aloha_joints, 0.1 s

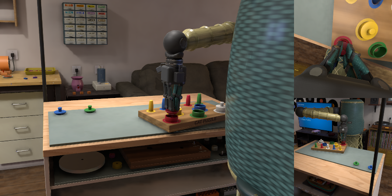R joints 96 39 82 132 90 83 -74, 510 -46 102, 0 0 -100, -23 -97 0, 13. Torso joints 602. Camera -240 675 380, 76 -61 -24, -62 -79 2
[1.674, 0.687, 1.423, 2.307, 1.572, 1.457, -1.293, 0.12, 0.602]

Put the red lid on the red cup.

[1.665, 0.686, 1.411, 2.306, 1.555, 1.449, -1.291, 0.00, 0.602]
